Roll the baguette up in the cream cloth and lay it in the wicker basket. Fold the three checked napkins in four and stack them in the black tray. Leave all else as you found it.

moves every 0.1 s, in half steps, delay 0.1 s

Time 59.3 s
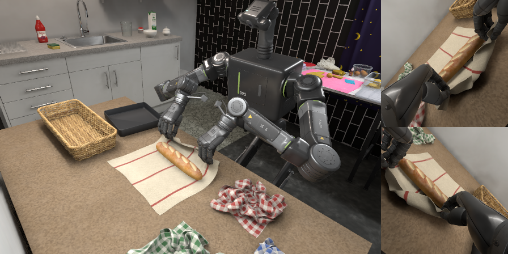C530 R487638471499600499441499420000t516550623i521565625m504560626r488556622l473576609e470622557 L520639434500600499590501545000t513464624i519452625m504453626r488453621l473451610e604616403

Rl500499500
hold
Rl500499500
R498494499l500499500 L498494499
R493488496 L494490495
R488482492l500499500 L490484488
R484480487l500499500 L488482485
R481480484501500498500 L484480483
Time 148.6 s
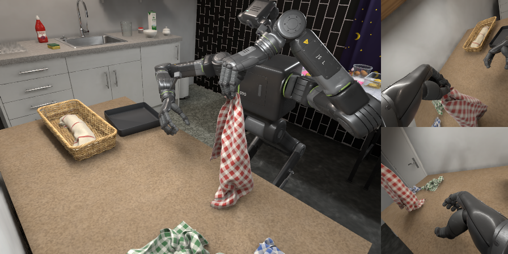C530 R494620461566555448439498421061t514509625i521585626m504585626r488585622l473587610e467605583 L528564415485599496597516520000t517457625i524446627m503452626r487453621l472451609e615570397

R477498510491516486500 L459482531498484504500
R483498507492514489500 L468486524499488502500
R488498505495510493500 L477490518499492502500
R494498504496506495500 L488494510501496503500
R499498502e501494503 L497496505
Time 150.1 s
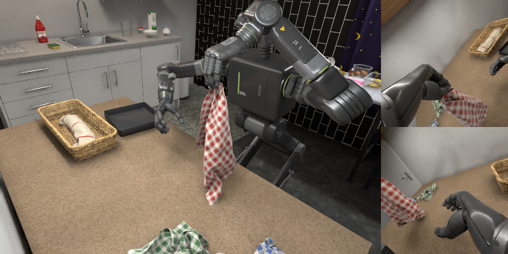C530 R488619462563542435428500431061t514509625i521585626m504585626r488585622l473587610e470607589 L518560422483598495593518532000t517457625i524446627m503452626r487453621l472451609e604563399

hold
hold
hold
hold
hold
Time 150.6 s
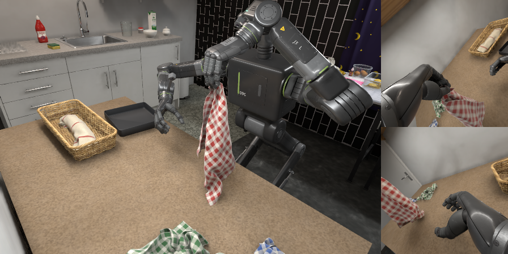C530 R488619462563542435428500431061t514509625i521585626m504585626r488585622l473587610e470607589 L518560422483598495593518532000t517457625i524446627m503452626r487453621l472451609e604563399

hold
hold
hold
hold
hold
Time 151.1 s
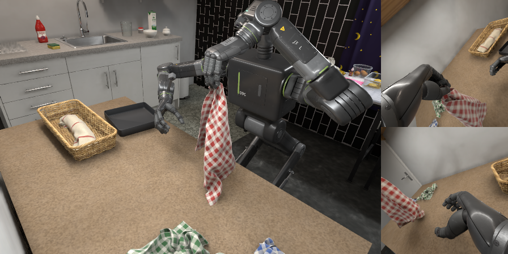C530 R488619462563542435428500431061t514509625i521585626m504585626r488585622l473587610e470607589 L518560422483598495593518532000t517457625i524446627m503452626r487453621l472451609e604563399

hold
hold
hold
hold
hold
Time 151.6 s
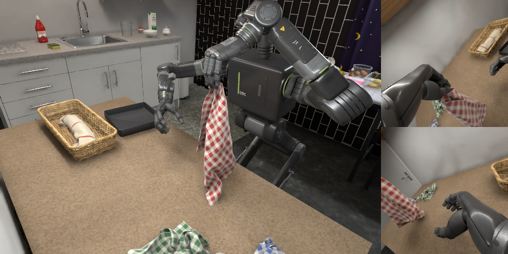C530 R488619462563542435428500431061t514509625i521585626m504585626r488585622l473587610e470607589 L518560422483598495593518532000t517457625i524446627m503452626r487453621l472451609e604563399

hold
hold
hold
hold
hold
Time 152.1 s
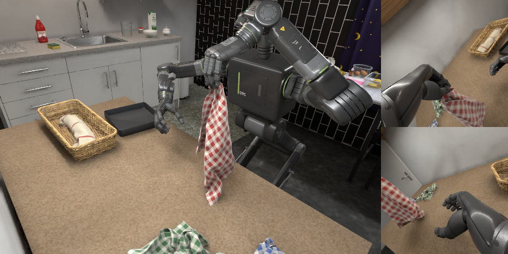C530 R488619462563542435428500431061t514509625i521585626m504585626r488585622l473587610e470607589 L518560422483598495593518532000t517457625i524446627m503452626r487453621l472451609e604563399

hold
hold
hold
hold
hold
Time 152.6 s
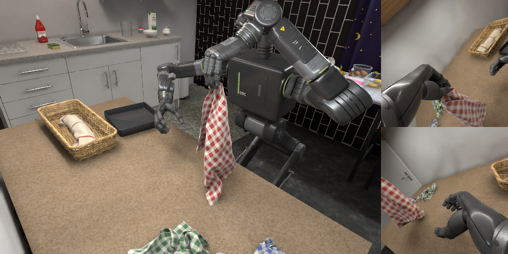C530 R488619462563542435428500431061t514509625i521585626m504585626r488585622l473587610e470607589 L518560422483598495593518532000t517457625i524446627m503452626r487453621l472451609e604563399

hold
hold
hold
hold
hold
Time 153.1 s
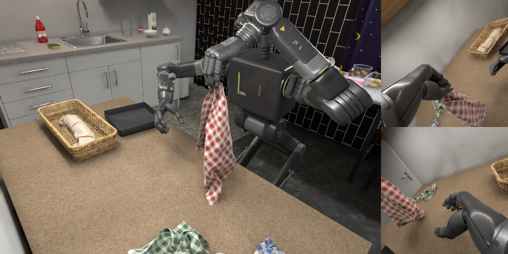C530 R488619462563542435428500431061t514509625i521585626m504585626r488585622l473587610e470607589 L518560422483598495593518532000t517457625i524446627m503452626r487453621l472451609e604563399

hold
hold
hold
hold
R507496495500498500500t501502500i500498500m500497500r500497500l500498500
R512492486499496497500t501508500i500492500m500491500r500492500l500493500
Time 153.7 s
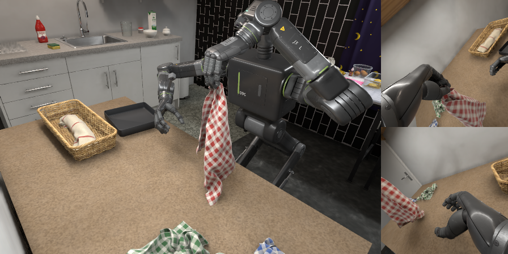C530 R488619462563542435428500431061t514509625i521585626m504585626r488585622l473587610e470607589 L518560422483598495593518532000t517457625i524446627m503452626r487453621l472451609e604563399

R519490476499492497500t500511500i500489500m500488500r500488500l500489500
R524490470497490496500t500510500i500490500m500494500r500495500l500490499
R527490465497488496500t500503500m500495500r500495500l500497499
R527492465497488496500t500503500l500498500
R527492465497488496500t500502499i500497499m500498499
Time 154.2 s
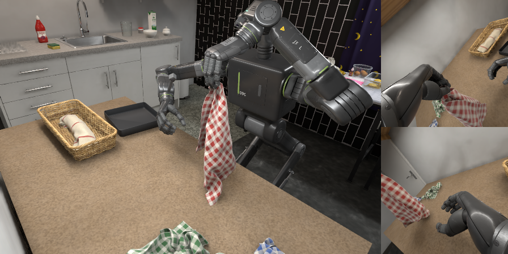C530 R493618456568540439433501426038t515520625i521572626m504574626r488574622l473575609e468609582 L518560422483598495593518532000t517457625i524446627m503452626r487453621l472451609e604563399

R529492465496488495500t500509498i500495499m500497499
R529494465496488495500t500501500i500501500m500499500
R529496465496488495500i500502500
R527496465496488495500m500501500
R527498465496488495500
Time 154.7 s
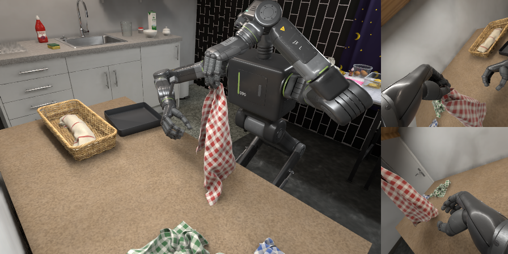C530 R499617448576535445441501419032t515524624i521571625m504571625r488572622l473574609e467611571 L518560422483598495593518532000t517457625i524446627m503452626r487453621l472451609e604563399

R527498465497488496500
R526500466497490496500e500508455
R529500470e500504460
R532504473498498499500e502504465 L504498502
R537508476
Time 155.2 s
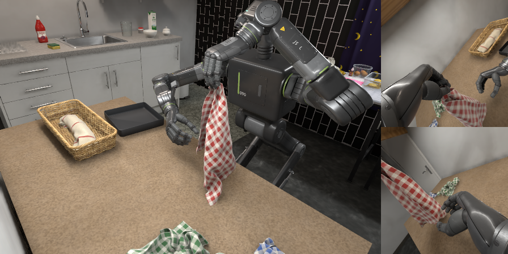C530 R506617439582531452449501414034t515523624i521571625m504571625r488572622l473574609e467614560 L518560421483598495593518532000t517457625i524446627m503452626r487453621l472451609e604563399

R538510479
R537514485
R531512487
R524510492
R516504495
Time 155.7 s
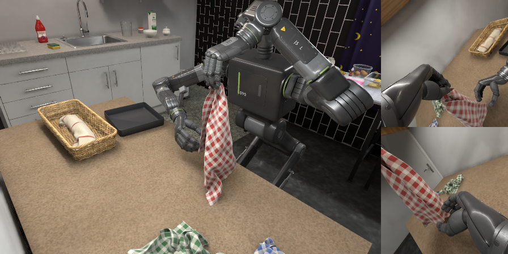C530 R515620434582531452449500414034t515523624i521571625m504571625r488572622l473574609e468617554 L518560421483598495593518532000t517457625i524446627m503452626r487453621l472451609e604563399

R507500499
R504498500
hold
hold
hold
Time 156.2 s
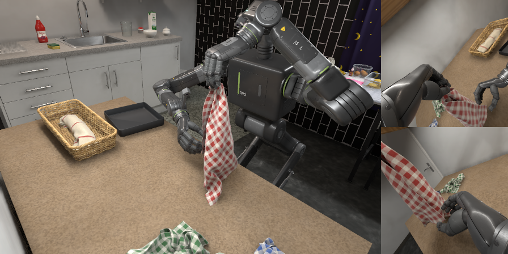C530 R517621433582531451449500414034t515523624i521571625m504571625r488572622l473574609e469619552 L518560421483598495593518532000t517457625i524446627m503452626r487453621l472451609e604563399

hold
R501498503
hold
hold
R501498503
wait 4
R504498502t500505500i500496500m500495500r500494500l500496500
R504498500
R507498499t500505500m500495500r500494500l500496500
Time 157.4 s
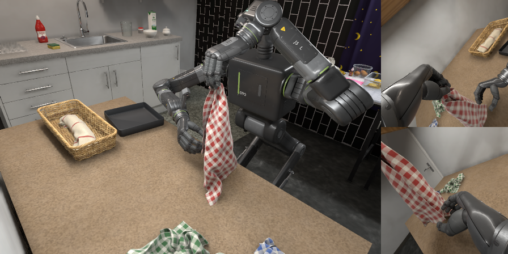C530 R517621433582531451449500414032t515524624i521570625m504570625r488570622l473573609e469619553 L518560421483598495593518532000t517457625i524446627m503452626r487453621l472451609e604563399

R507496499t500504500i500496500m500495500r500494500l500495500
R507496499t500504500m500495500r500494500l500495500
R505496498t500504500i500496500m500495500r500494500l500495500
Rt500504500i500496500m500495500r500494500l500494500
Rt500504500i500496500m500495500r500494500l500494500
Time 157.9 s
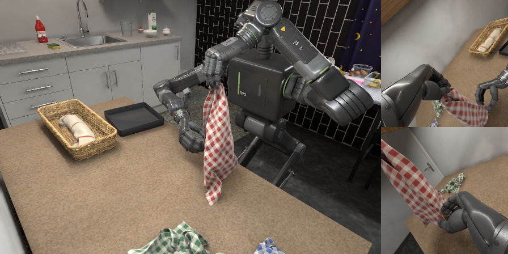C530 R518620433582531451449500414017t515531624i521564625m504562625r488560622l472565609e470620552 L518560421483598495593518532000t517457625i524446627m503452626r487453621l472451609e604563399

Rt500504500i500496500m500495500r500494500l500494500
Rt500504500i500496500m500495500r500494500l500494500
Rt500505500i500496500m500495500r500494499l500494500
Rt500505500i500496500m500495500r500494499l500494500
Rt500505500i500496500m500495500l500494500
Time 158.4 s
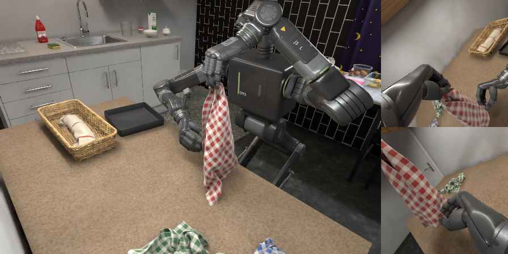C530 R518620433582531451449500414003t515537624i521558625m504554625r488551622l472555610e470620552 L518560421483598495593518532000t517457625i524446627m503452626r487453621l472451609e604563399

Rt500505500i500496500m500495500
Rt500506500i500495500m500496500
Rt500507499i500494499
Ri500493499m500497499
Rt500505498i499496499
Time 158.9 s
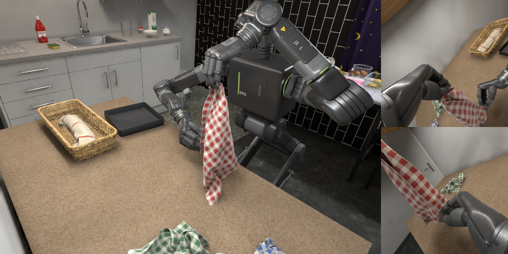C530 R518620433582531451449500414000t515540626i522554626m504549627r488547621l472549610e470620552 L518560421483598495593518532000t517457625i524446627m503452626r487453621l472451609e604563399

Rt501513495i499493497m500495497
Rt502522492i498489495m501493496
Rt503526490i498487495m501492496
Rt502525490
Ri499486494
